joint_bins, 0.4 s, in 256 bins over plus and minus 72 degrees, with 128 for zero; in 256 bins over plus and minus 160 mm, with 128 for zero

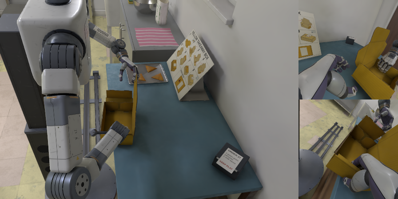R joints -1 47 -59 116 43 -42 -35, 223 -93 819, 0 0 -100, 9 100 0, 4, tips 15 38 123, 19 56 125, 4 56 124, -12 58 121, -28 56 109. L joints -28 57 -9 102 130 -47 -48, 303 247 933, -27 -74 -61, -89 43 -13, 57, tips 15 -14 124, 21 -85 125, 4 -88 125, -13 -85 122, -27 -84 111. Torso joints 864. Base. Camera 196 -827 1761, 17 73 -67, 99 -15 8

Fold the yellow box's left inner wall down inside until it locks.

128 128 128 128 128 128 128 0 128 128 128 128 128 128 128 128 127 128 128 128 129 129 128 131 126 131 123 126 111 103 159 128 129 128 128 130 128 128 130 128 128 128 128 128 128 128 128 128 128 128
